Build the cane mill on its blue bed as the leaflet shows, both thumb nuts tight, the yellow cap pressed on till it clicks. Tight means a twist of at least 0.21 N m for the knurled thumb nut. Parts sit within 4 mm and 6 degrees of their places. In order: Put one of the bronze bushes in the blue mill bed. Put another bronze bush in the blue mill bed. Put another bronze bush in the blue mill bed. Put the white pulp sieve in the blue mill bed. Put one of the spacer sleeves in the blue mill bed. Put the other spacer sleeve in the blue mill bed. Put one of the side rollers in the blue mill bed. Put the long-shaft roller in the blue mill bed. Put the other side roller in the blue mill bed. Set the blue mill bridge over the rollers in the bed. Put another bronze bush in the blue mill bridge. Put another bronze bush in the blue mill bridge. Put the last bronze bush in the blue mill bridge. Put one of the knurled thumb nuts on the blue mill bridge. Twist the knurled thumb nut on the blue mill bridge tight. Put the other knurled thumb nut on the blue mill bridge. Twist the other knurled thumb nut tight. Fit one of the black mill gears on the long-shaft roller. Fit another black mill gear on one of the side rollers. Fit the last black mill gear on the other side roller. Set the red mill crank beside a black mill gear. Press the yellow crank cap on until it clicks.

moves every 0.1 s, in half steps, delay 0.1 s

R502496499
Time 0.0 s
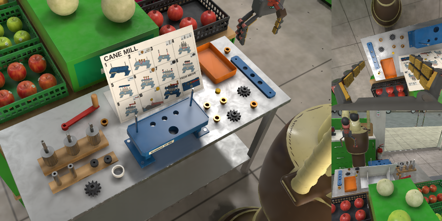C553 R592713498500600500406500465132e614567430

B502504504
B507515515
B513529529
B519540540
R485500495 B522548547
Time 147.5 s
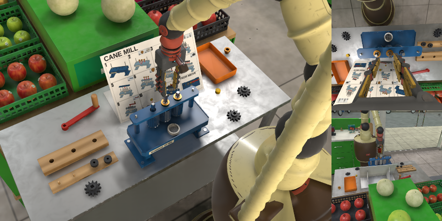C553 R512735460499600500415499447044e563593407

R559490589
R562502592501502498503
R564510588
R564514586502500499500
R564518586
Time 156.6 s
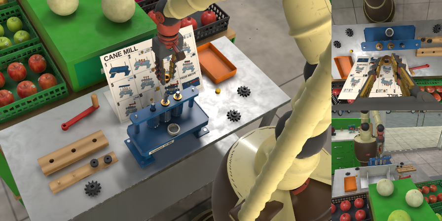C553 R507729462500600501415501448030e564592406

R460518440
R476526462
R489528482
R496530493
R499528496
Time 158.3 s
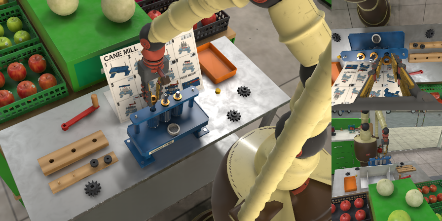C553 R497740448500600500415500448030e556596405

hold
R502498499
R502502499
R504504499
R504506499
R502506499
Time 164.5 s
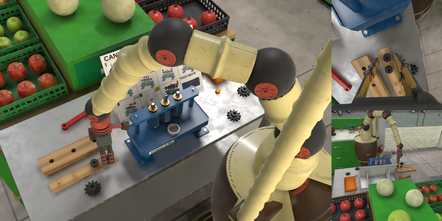C553 R454791420500600500522500403047e510635402

hold
hold
R502512499
R501528496
R501536496
R501528498
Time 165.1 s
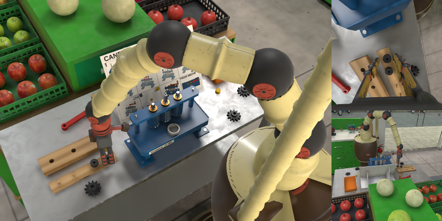C553 R454795420500600500522500403047e509638403

R504514499
R502500501
hold
R502496499500500500460
R502496499500500500460
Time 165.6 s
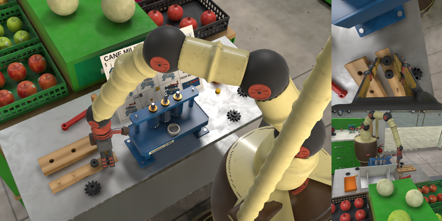C553 R454799420500600500522500403047e507641403

R502496499500500500460
hold
R502496501
R502496501500500500460
R502496499500500500466
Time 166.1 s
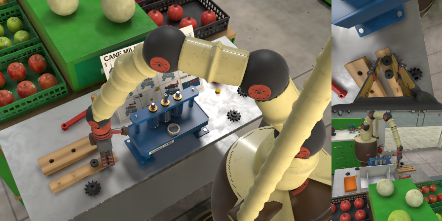C553 R453799420500600500522500403030e507641403

hold
hold
hold
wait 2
R502464501
R502430501
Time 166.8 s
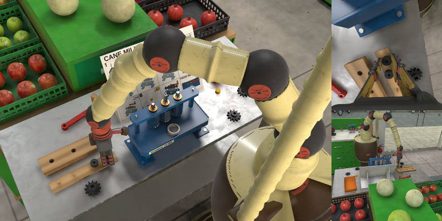C553 R454799420500600500522500403029e507641403

R503402503
R511394503
R520390510500498500500
R528394519
R536398525498496499500
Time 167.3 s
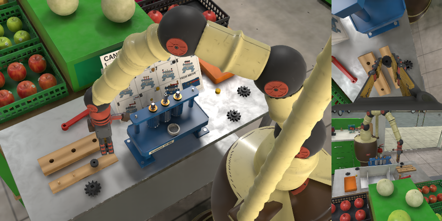C553 R456776421499600500523500403029e518624401

R542400527499494498500
R547404531501494498500
R554408535501494498500
R567424543501492498500
R575446550501490498500
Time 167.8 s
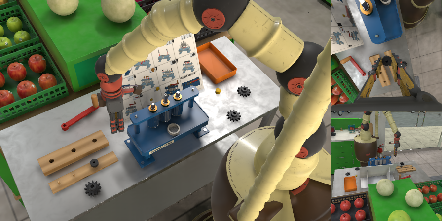C553 R467750429499600500528500404029e535606401

R570474546501490498500
R556494536501492498500
R534514520
R514522508
R506516502
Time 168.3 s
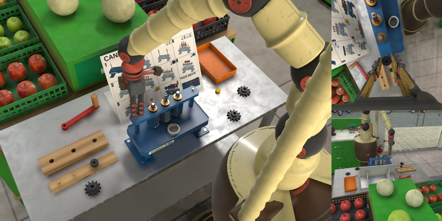C553 R482745439499600500535500406029e545600404

R504504501
R504498499
hold
hold
hold
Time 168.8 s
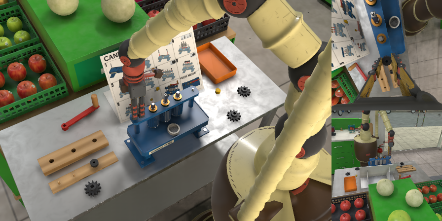C553 R482748439500600500535500406029e544601404

hold
R502500499
R502502499
R502504499
R504504501
R504506501
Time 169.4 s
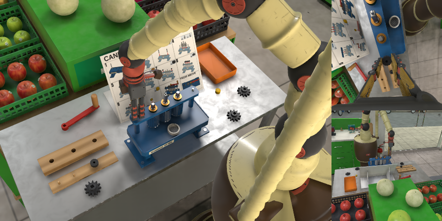C553 R482749439500600500535500406029e544602405

R502506499
R502508499
R504504499
R504500499
hold
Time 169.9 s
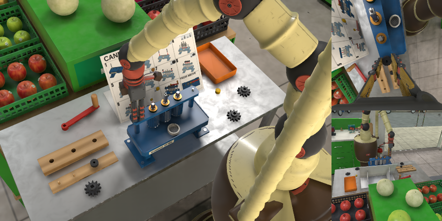C553 R482751439500600500535500406029e543603405

hold
R504500499500546500506
R504500499500592500500
R504500499500608500500
R504500499500610500500
R504498501500612500500
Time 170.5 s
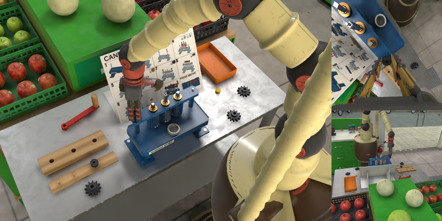C553 R482751439500600500482500402029e543603405

R504498501500612500500
R504498501500612500500
R504498501500610500500
R504498501500610500500
R504498501500612500500
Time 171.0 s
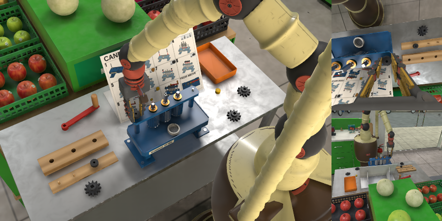C553 R482751439500600500406499465029e543603405

R504498501501612498500
R504498501501610498500
R504498501500610500500
R504498501502612501500
R504498501502612499500
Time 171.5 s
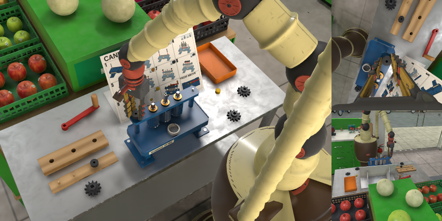C553 R482751439500600499415500553029e543603406

R504498501501610498500
R504498501500610500500
R504498501500604500510
R504498501500570500500
R504498501500532500500
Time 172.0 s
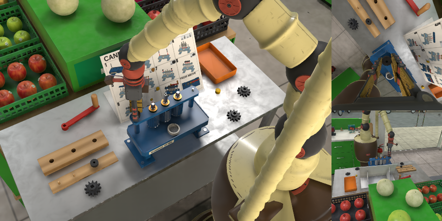C553 R482751439500600500511500599029e542603406

hold
hold
hold
hold
hold
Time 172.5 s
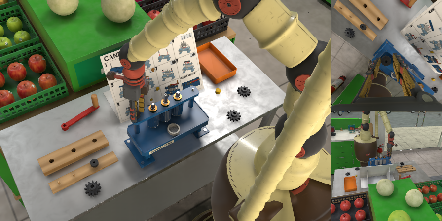C553 R482752440500600499525501597039e542603406

hold
hold
R502496499500452500500
R502496499500402500500
R502496499500384500500
R504498499500384500500
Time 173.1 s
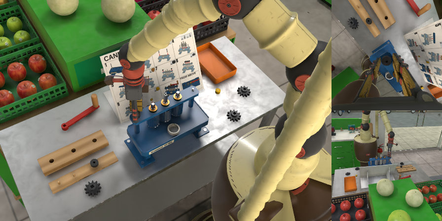C553 R482751439500600500489500599039e542603406

R504498499500384500500
R504496499499384502500
R502496501499382502500
R502496501500382500500
R502496501500384500500
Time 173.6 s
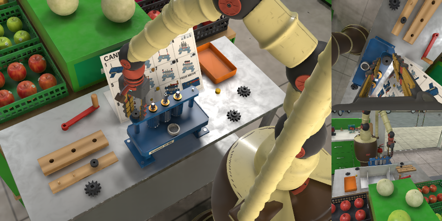C553 R482752439500600500407500536039e542603406

R502496499500384500500
R504498499500384500500
R504498499500382500500
R502496499500382500500
R502496499500384500500
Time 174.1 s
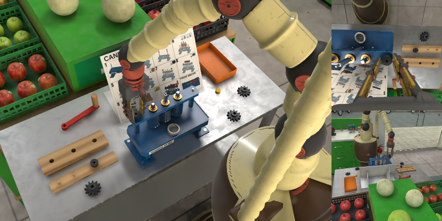C553 R482752439500600500426500433039e542603405

R502496501500384500500
R502496501499382502500
R502496499499382502500
R504498499500384500500
R504498499500384500500
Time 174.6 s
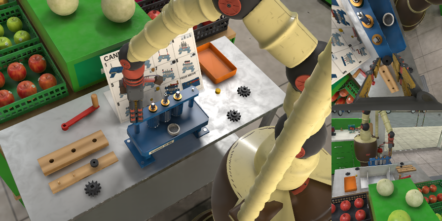C553 R482751439500600500526500403039e542603405

R502496499500384500500
R502496499500382500500
R502496501500382500500
R502496501499384502500
R502496499499384502500
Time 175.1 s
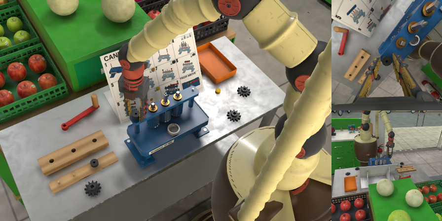C553 R482752439500600500595500469039e542603406

R504496499500384500500
R504496499500390500487
R502498499499428502500
R502498499499468502500
hold
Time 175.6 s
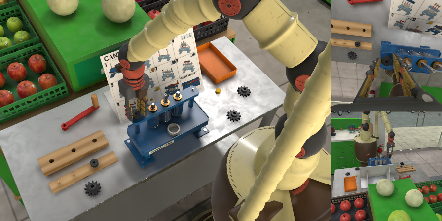C553 R482751439500600500576500565039e542603406

hold
hold
hold
hold
hold
